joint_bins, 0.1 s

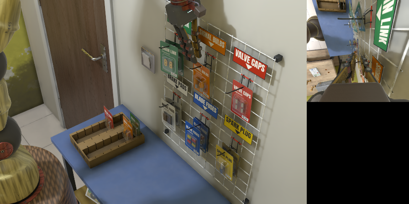R joints -10 6 17 83 -10 63 -90, 642 60 585, 21 -12 -97, 96 24 17, 16. Torso joints 407. Base. Camera 133 -851 1249, 29 71 -64, 92 -39 -1

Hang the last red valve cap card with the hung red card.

128 121 129 135 128 127 128 16 128 128 128 128
